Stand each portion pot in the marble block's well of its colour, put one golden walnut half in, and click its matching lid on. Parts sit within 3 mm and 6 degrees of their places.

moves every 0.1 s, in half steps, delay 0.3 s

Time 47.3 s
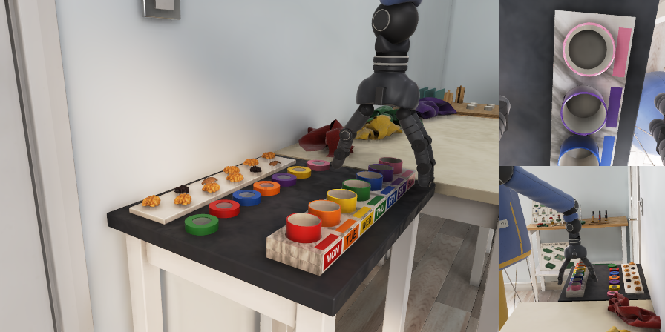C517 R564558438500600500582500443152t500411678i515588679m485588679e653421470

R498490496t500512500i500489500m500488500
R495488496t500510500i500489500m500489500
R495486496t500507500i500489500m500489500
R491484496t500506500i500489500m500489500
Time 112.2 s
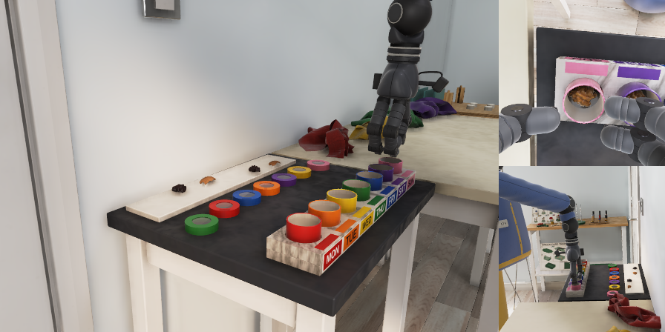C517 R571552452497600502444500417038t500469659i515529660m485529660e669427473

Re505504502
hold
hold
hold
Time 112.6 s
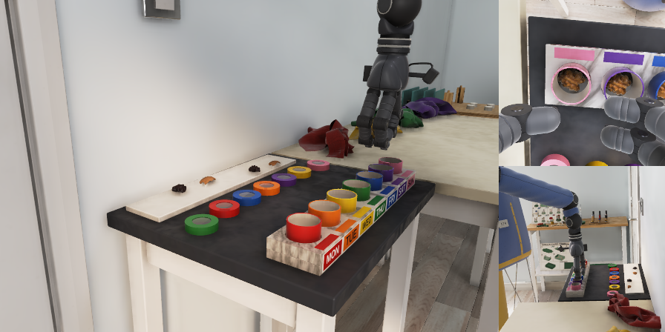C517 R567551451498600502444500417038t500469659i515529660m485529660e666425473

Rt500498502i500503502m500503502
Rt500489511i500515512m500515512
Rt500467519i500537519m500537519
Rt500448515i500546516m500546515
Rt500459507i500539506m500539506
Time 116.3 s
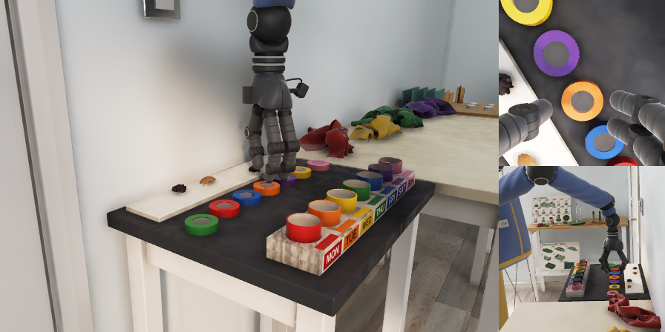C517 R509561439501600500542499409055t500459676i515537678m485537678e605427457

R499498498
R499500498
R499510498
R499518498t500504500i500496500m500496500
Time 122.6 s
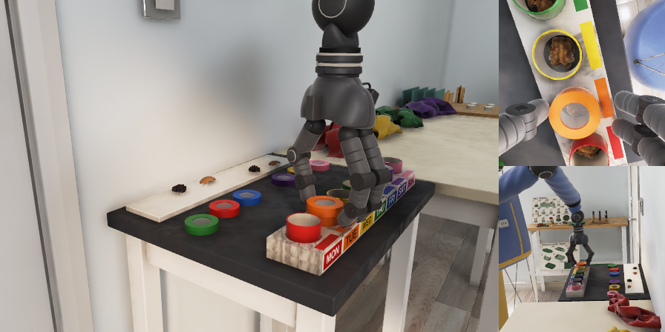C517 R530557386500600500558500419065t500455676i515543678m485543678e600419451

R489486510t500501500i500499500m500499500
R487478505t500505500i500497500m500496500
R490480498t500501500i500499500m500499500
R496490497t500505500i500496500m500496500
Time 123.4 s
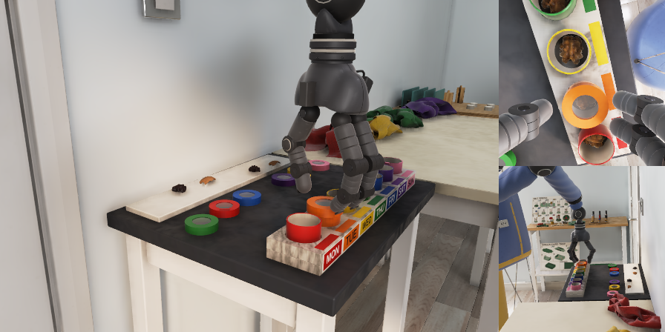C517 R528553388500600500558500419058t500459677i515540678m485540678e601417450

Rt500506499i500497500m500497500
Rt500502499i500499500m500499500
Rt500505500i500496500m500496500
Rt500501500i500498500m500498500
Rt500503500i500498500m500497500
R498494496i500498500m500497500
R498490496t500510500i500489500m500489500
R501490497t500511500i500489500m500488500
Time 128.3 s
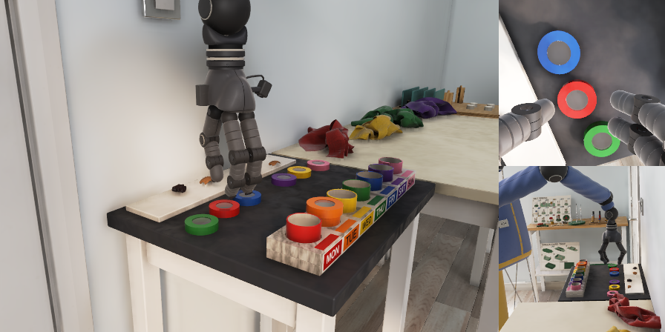C517 R490560413500600500551499414056t500460677i515539679m485539679e584427443

R501498497
hold
hold
R499508498
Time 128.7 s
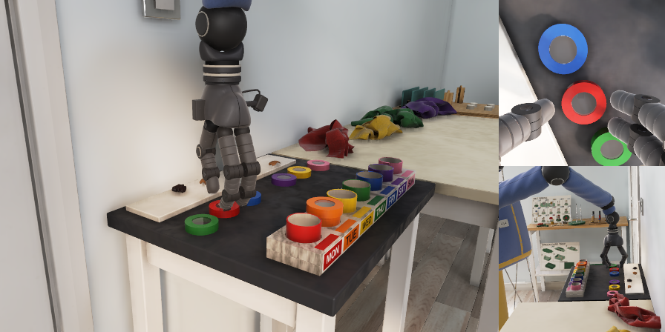C517 R490562412500600500551500414056t500460677i515539679m485539679e583428443

R501520497t500505500i500495500m500495500
R501520497t500506500i500494500m500494500
R499514498t500506499i500494499
R501508497t500505499i500494499m500494499
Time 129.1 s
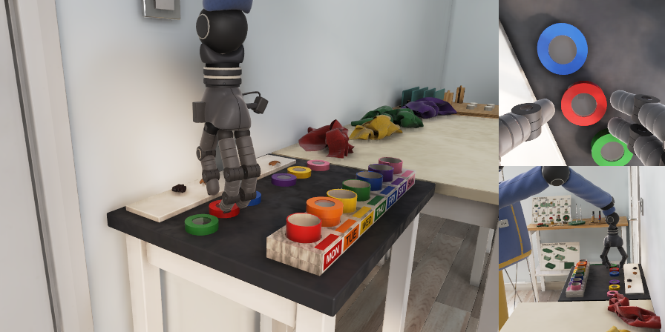C517 R490564412499600500551500414055t500461677i515538679m485539679e583430444

Ri500497499m500498499
Rt500507499i500495499m500495499
Rt500511497i500492498m500493498
R501496497t500512497m500492498
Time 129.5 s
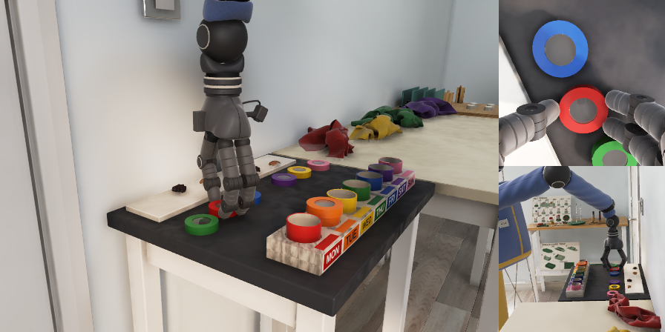C517 R490566412499600500551501414045t500466677i515533678m485533678e583431444

R502476495i500491498m500492498
R508454489
R520438469501496497500
R535434449e518452491
R547450434500496500500e521460496
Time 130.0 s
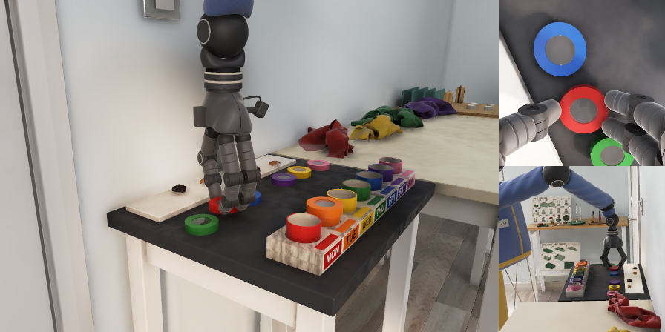C517 R491562412499600500551500414043t500467676i515532678m485533678e584428444

R555470423500494500500t500508498i500493499m500493499
R559488418499494498500t500493503i500504502m500503502
R558496419t500492503
R535498449499498498500
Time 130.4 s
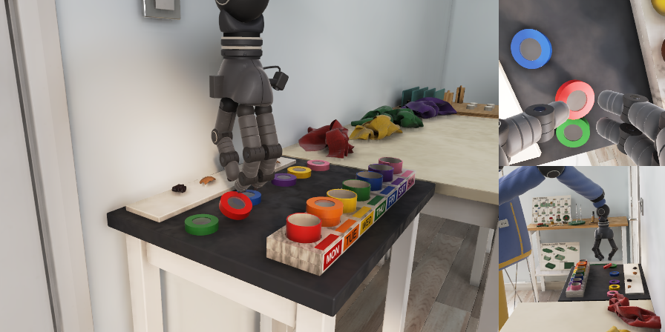C517 R501551398499600501555501416025t500477674i515524676m485525676e589419443

hold
hold
R489494510500500500500t500498500i500501500m500501500
R476490523t500490500i500510500m500510500
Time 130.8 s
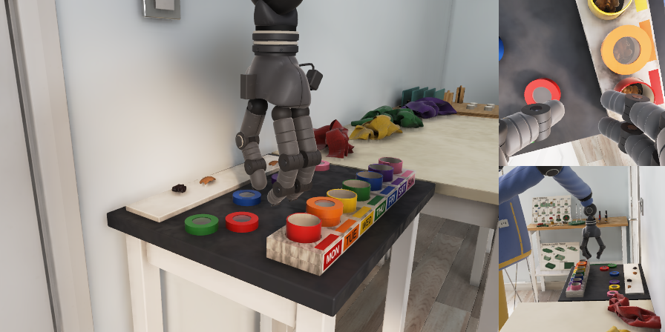C517 R509550387500600501556501417037t500470677i515529678m485529678e589418443

R464496536500498500500
R457510544
R464534539500498500500
R473552527500498500500e479538502
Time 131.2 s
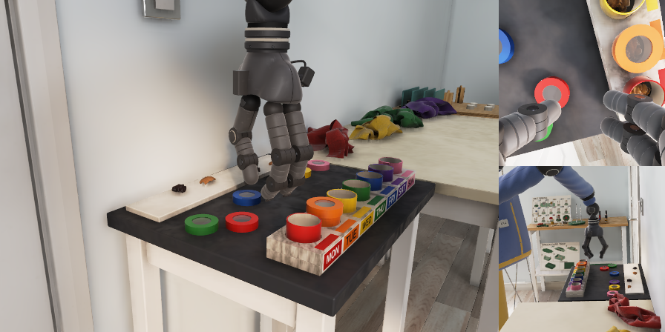C517 R504549392500600501557501418051t500462677i515536678m485536678e589418443

R487554514e481536503
R495540503e487530505
R501520497e493518504
hold
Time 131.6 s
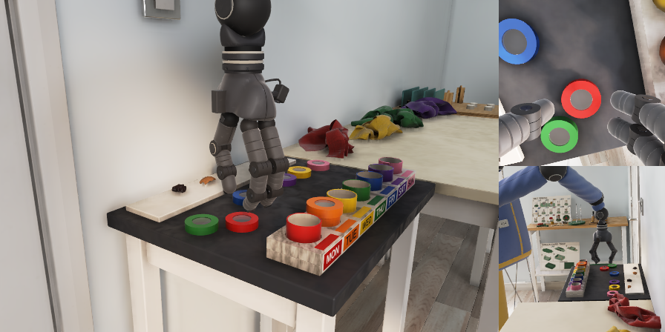C517 R498559399500600500558500418056t500460677i515539678m485539678e585425443

hold
hold
R499508498
R498518496t500504500i500495500m500495500
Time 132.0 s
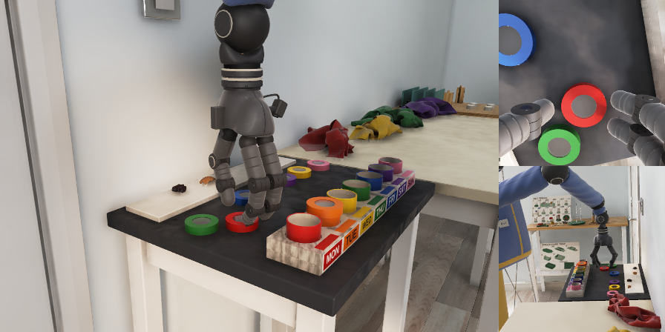C517 R498562399500600500558500418056t500460677i515539678m485539678e584427443

R498518496t500505500
R498512496t500505500i500495500m500495500
R498506496t500505500i500494500m500494500
Rt500502500i500498500m500499500
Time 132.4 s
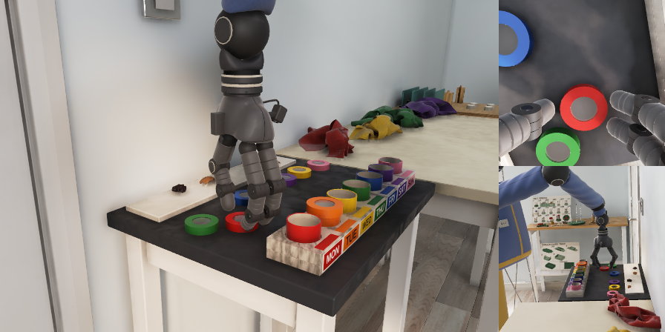C517 R498565399500600500558500418051t500463677i515536678m485536678e583429444

Rt500505499i500496499m500496499
Rt500510497i500494498m500494498
R501496497t500512497i500492498m500492498
R503478496t500511497
R506458490t500511497i500491498m500491498
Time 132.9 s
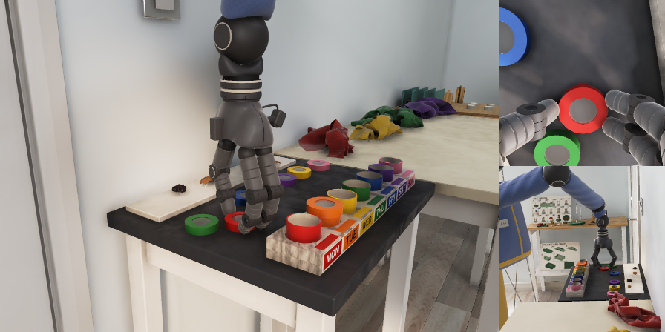C517 R498566399500600500558500418044t500466677i515533678m485533678e583430444

R519440475
R531436460e520456495
R545450443e518464495
R554468434e513478498
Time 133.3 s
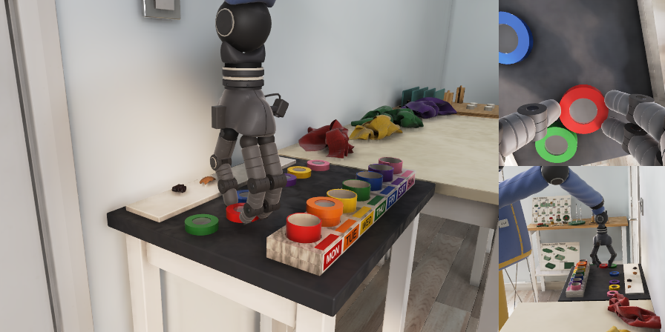C517 R500558397500600500558501418043t500467676i515532678m485532678e586425444

R557484431e507492501
R553492433e502496499
R541498448e499498498
R528498463
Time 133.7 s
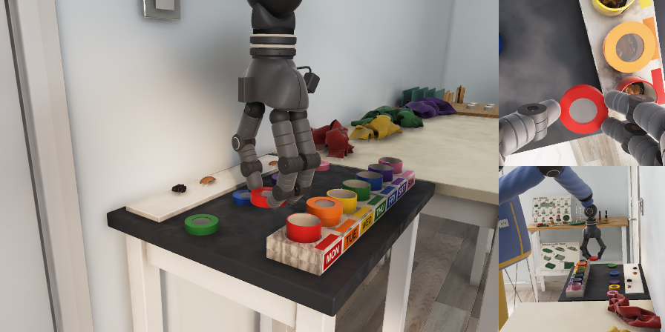C517 R511551383499600501558501418043t500467676i515532678m485532678e589418443

R514498479
hold
R501500497
R501500497499500498500
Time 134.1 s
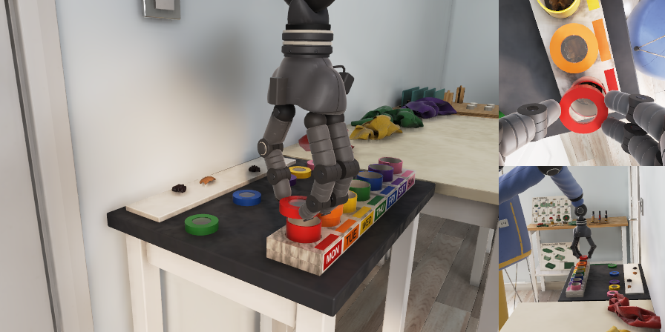C517 R518550375499600501558501418043t500467676i515532678m485532678e588417442

hold
hold
R502502499
R504506500
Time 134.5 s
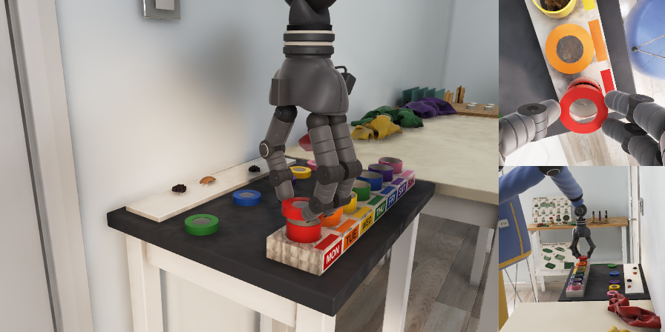C517 R518551375500600500558500418043t500467676i515532678m485532678e588418442

R504506500
R504506498
R501508497
R499510498
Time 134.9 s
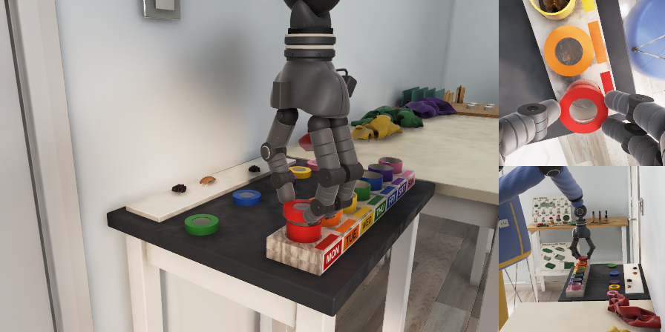C517 R519552375500600500558500418043t500467676i515532678m485532678e589419443

R501508497
R503506496
R504504498
hold
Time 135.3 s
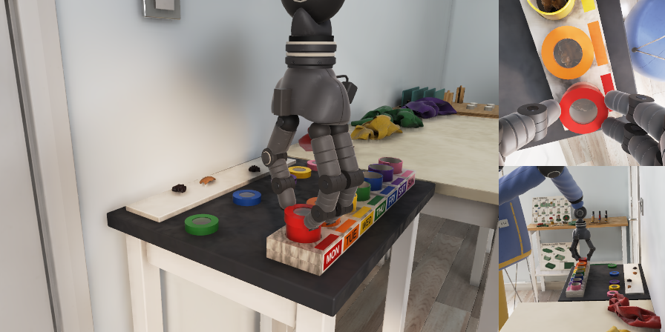C517 R519554375500600500558500418043t500467676i515532678m485532678e588420443

Rt500506499i500495499m500495499
R501504497t500501500i500499500m500499500
R499504498t500499500i500501500m500501500
Rt500498500i500502500m500502500
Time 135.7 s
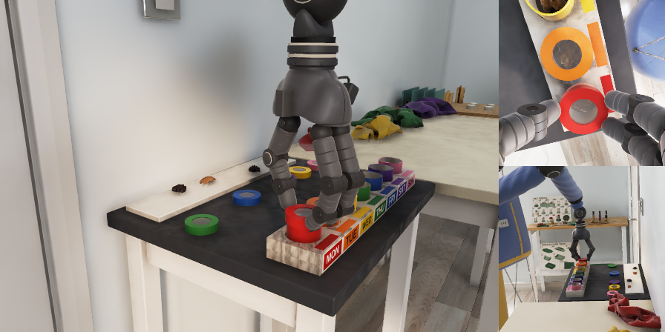C517 R520554375500600500558500419043t500467676i515533678m485533678e588420443

Rt500498500i500502500m500502500
hold
Ri500501500
R500494496
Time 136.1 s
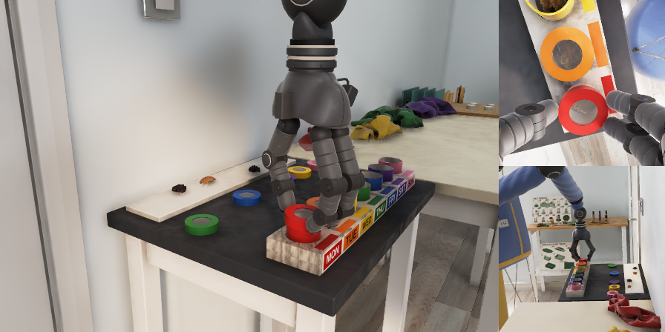C517 R520555376500600500558500418048t500464676i515535678m485535678e588421443

R500486496t500499500
R499480498t500506501i500493500m500493500
R497482499t500511501i500488500m500488500
R497486499t500512500i500488500m500487500
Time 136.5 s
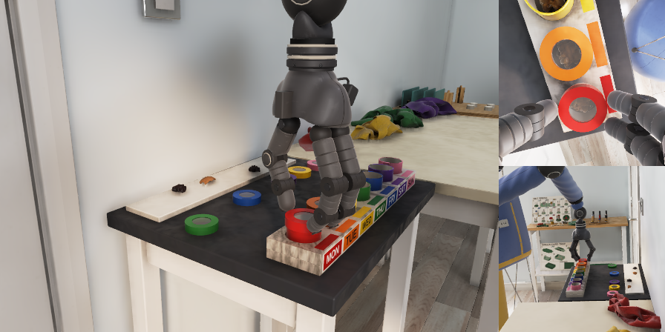C517 R520553375500600500558500418049t500464676i515536678m485535678e588420443

Rt500502500i500499500m500498500
Rt500505499i500496499m500496499
Rt500506500i500494500m500494500
Rt500505500i500495500m500495500
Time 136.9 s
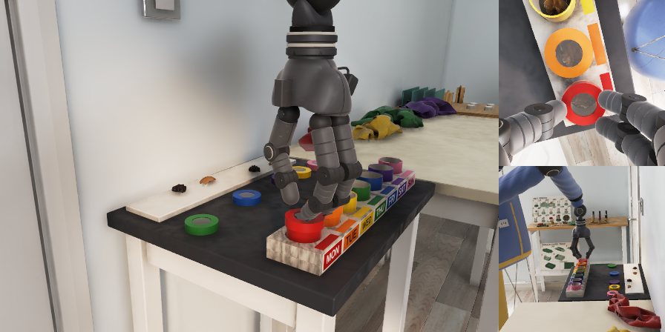C517 R519551376500600500558500418028t500474677i515525678m485524678e589418443

Rt500505500i500495500m500495500
Rt500502499i500498499m500498499
Rt500505498i500496499m500496499
Rt500501500i500499500m500499500
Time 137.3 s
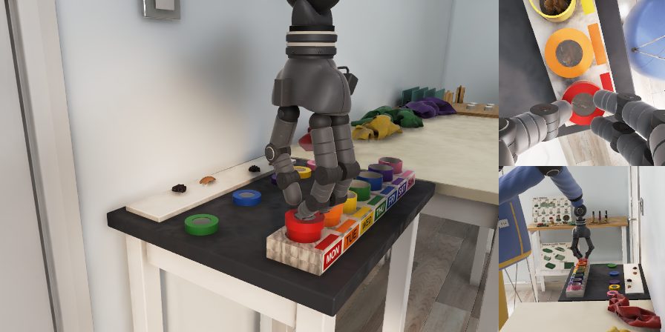C517 R519551376500600500558500418017t500480677i515520678m485519678e589418443

Rt500503499i500498499m500497499
Rt500506498i500495498m500495498
Rt500499501i500500501m500500501
R499502498t500499501i500501501m500501501
R499506498t500496502
R501508497
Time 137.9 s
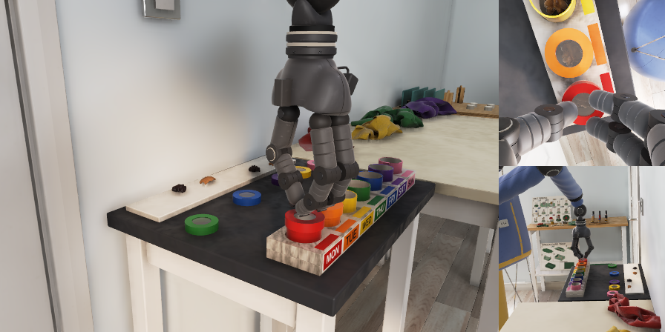C517 R519551376500600500558500418007t500485675i515515677m485514677e589418443

R503510496m500501500
R503514496
R501518497e494512501
R501518497i500500501m500502501e496510502
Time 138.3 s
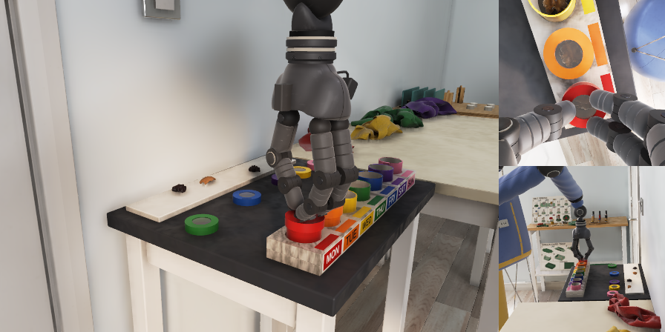C517 R519552376500600500558500418012t500482676i515517678m485516678e589419443

R501518497t500501500i500500501m500501501
Rt500504499i500498500m500498500
Rt500506498i500496499m500496499
R501516497
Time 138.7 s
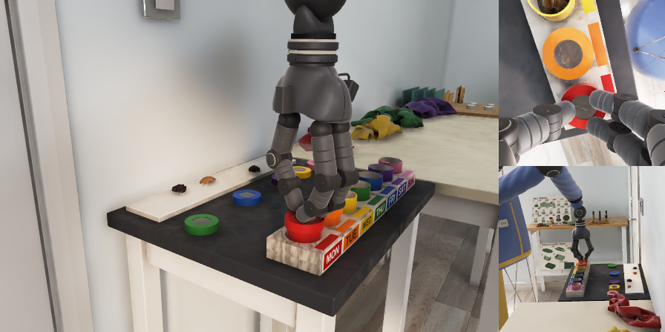C517 R519553376500600501558501418012t500482676i515517677m485516677e588419443

R501504497t500506498
R503490496
R503478496t500498501i500503501m500504501
R501472497t500484503i500515502m500516502
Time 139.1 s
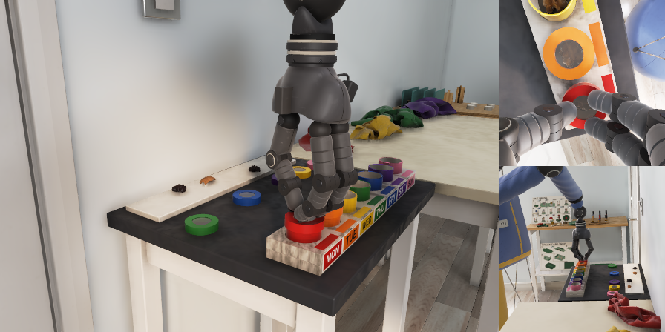C517 R519553376500600501558501418005t500485674i515514676m485513676e588419443

R488478504t500475503i500523502m500523502
R471484513t500477501i500521501m500522501
R450492525
R430498535i500506500e480504488
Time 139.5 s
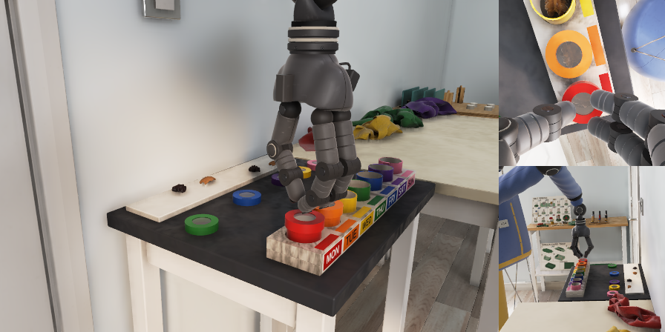C517 R519549376500600500558500418029t500473677i515526678m485525678e590417443

R420500541e474506484
R416498543e469512482
R417506544e466518481
R419516543e461526480
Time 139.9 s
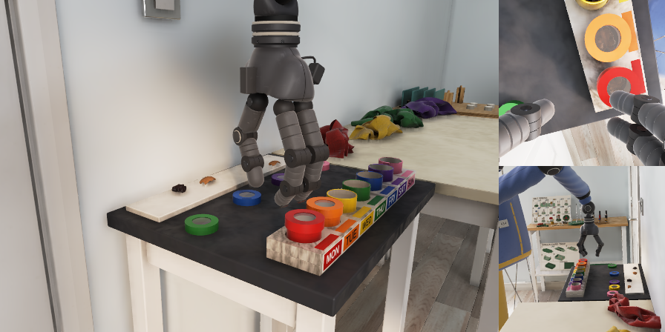C517 R505548384501600500558499418056t500460676i515538678m485539678e586417440

R431534537e461536484
R443552529e462544488
R466554517e472542494
R485544505e482534500
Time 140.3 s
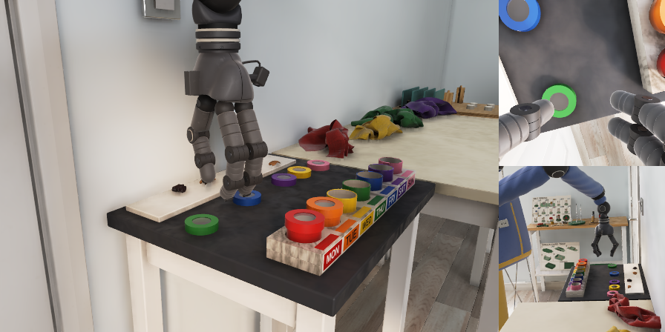C517 R487552394501600499558499418057t500459676i515539678m485539678e577422435

R497526499e493520504
hold
hold
hold
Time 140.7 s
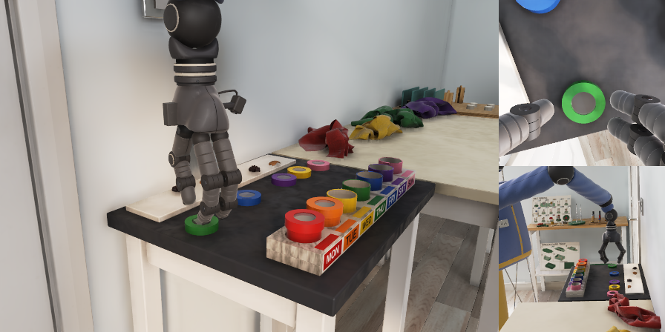C517 R482562396501600500558499418057t500459676i515539678m485539678e573429434

R499510498
R499520498t500504500i500495500m500496500
R501520497t500505500m500495500
R501514497i500495500m500495500
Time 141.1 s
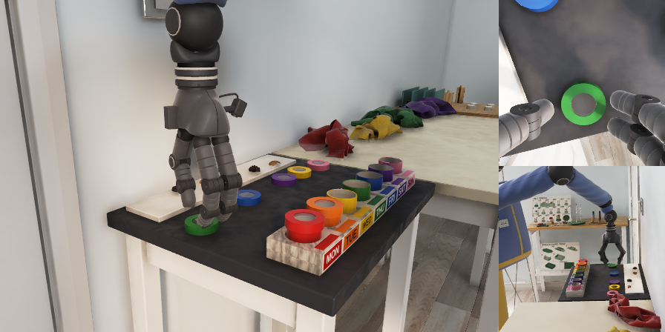C517 R482563396500600500558500418057t500459676i515539678m485539678e573430434

R501506497t500505500i500494500m500495500
Rt500505500m500495500
Rt500501500i500498500m500499500
Rt500505499i500496499m500496499
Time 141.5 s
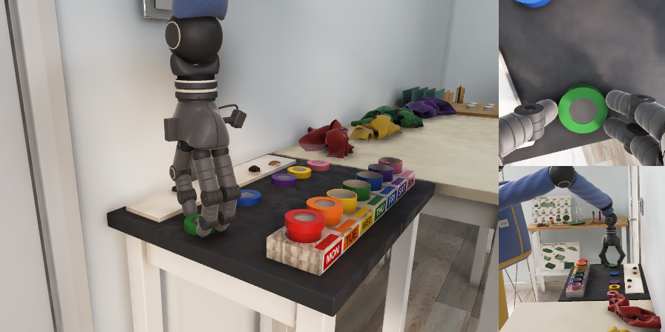C517 R482566396501600500558500418047t500464676i515533678m485534678e572432434

R502496499t500509497i500493498m500493498
R504478498t500511497i500492498
R509456500t500512497i500491498m500492498
R530440505
R551434512
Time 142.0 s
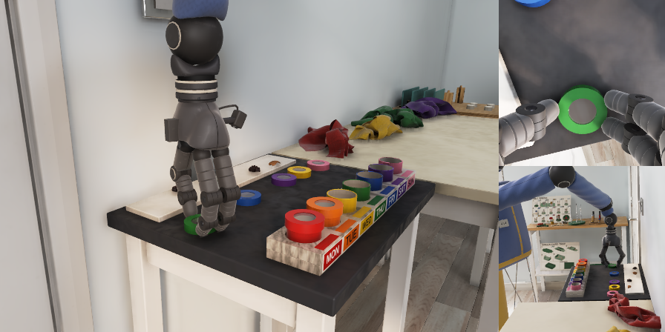C517 R482566396500600500558500418044t500466676i515532678m485532678e572431435

R573448519e566458536
R585466522e571468542
R592482523e573480546
R592494523e573488546
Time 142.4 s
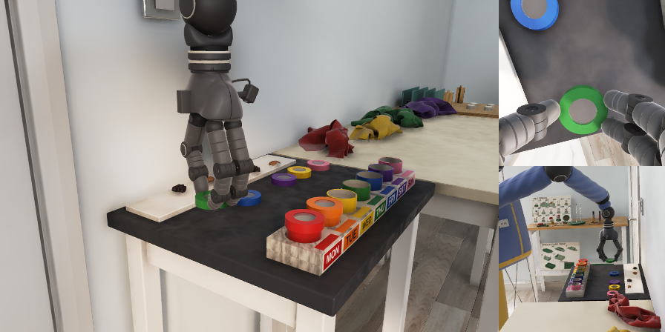C517 R490553398500600501558501418043t500466676i515532678m485532678e583421440

R591498521e572492544
R591498521e573494542
R594498522e576494540
R594498522e577496537
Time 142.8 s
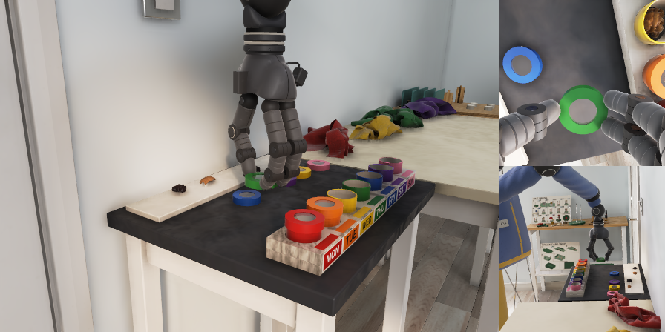C517 R511550404499600500558501418043t500466676i515532678m485532678e600417450

R590498522e578496534
R582498521e573496528
R564498515e556500521
R543498510e542500517
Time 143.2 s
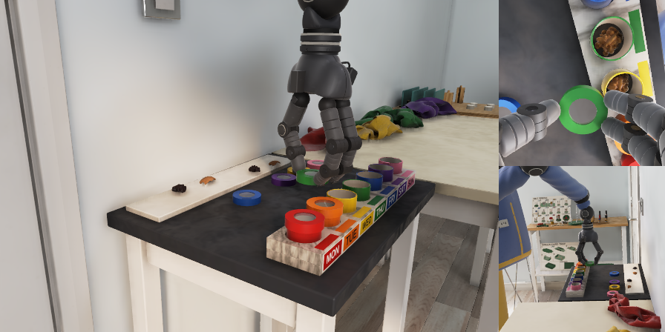C517 R532550409499600500558501418043t500466676i515532678m485532678e618415458

R522498504
hold
hold
hold
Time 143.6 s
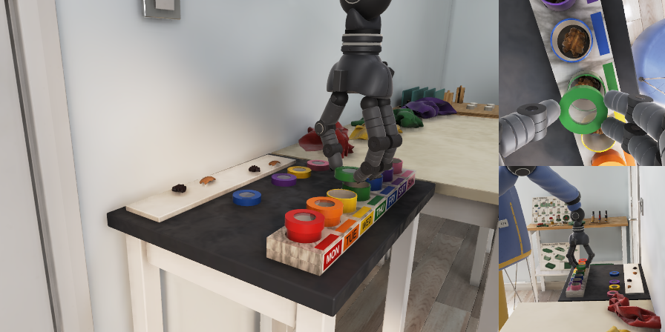C517 R545550413500600500558500418043t500466676i515532678m485532678e627415462

R501500497
R502502499
R504506500
R504508500
